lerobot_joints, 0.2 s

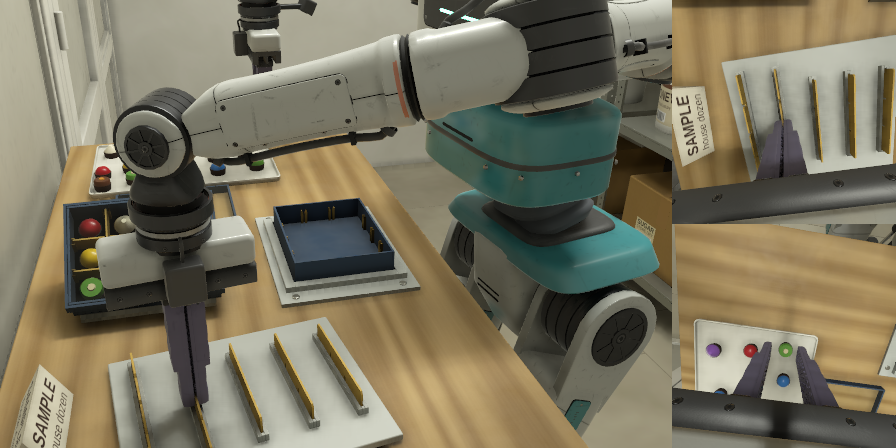R joints 107 82 -105 131 93 -90 57, 323 -334 87, 0 0 -100, 14 99 0, 37. L joints 99 33 -115 68 -75 75 -60, 577 263 34, 0 0 -100, -100 1 0, 1. Torso joints 365. Base. Camera 647 807 475, -33 -83 -45, -93 37 0
{"right_j1.pos": 107.5, "right_j2.pos": 82.0, "right_j3.pos": -104.8, "right_j4.pos": 131.0, "right_j5.pos": 93.5, "right_j6.pos": -90.5, "right_j7.pos": 56.9, "right_grip.pos": 29, "left_j1.pos": 99.2, "left_j2.pos": 33.3, "left_j3.pos": -114.7, "left_j4.pos": 67.6, "left_j5.pos": -74.8, "left_j6.pos": 75.2, "left_j7.pos": -60.1, "left_grip.pos": 1, "t1.pos": 365.1, "forward.pos": 0.0, "left.pos": 0.0, "turn_left.pos": 0.0}

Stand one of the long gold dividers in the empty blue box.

{"right_j1.pos": 107.5, "right_j2.pos": 82.0, "right_j3.pos": -104.8, "right_j4.pos": 131.1, "right_j5.pos": 93.4, "right_j6.pos": -90.5, "right_j7.pos": 56.9, "right_grip.pos": 29, "left_j1.pos": 99.8, "left_j2.pos": 33.4, "left_j3.pos": -114.5, "left_j4.pos": 68.0, "left_j5.pos": -74.6, "left_j6.pos": 75.8, "left_j7.pos": -59.9, "left_grip.pos": 0, "t1.pos": 365.1, "forward.pos": -0.2, "left.pos": 0.0, "turn_left.pos": 0.0}
